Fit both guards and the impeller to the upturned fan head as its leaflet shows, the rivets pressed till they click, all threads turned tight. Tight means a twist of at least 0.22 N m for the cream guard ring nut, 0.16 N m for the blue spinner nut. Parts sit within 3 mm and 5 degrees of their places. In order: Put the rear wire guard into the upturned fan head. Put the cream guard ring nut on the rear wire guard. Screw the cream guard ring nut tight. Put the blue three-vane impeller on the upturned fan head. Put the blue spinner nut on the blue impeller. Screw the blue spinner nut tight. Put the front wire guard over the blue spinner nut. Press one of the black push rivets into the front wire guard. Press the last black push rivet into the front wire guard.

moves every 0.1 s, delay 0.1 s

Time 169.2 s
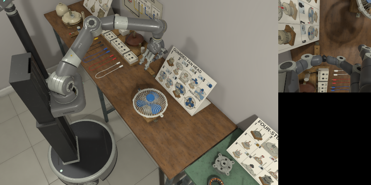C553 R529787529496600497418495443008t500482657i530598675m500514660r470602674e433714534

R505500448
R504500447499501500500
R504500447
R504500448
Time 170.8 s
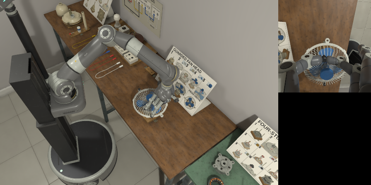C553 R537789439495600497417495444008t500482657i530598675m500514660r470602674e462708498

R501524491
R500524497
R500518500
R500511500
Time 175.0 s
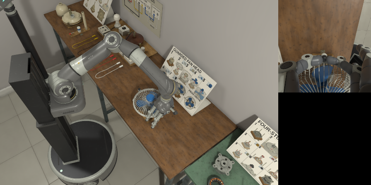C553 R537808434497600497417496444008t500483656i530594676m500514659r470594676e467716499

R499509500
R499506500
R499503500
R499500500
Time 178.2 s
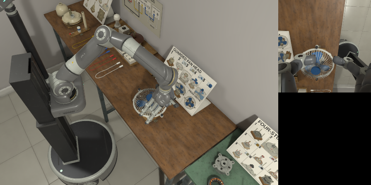C553 R533770422500600499417499444040t500467658i530625657m500531660r470620661e459697488

Rr500503497
hold
Rr500503497
Rr500503497
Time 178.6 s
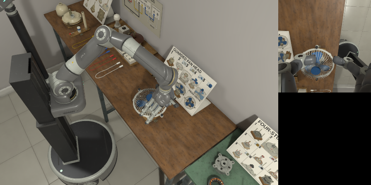C553 R533770422500600499417499444040t500467658i530625657m500531660r470619662e459697488

Rr500503497
Rr500503497
done
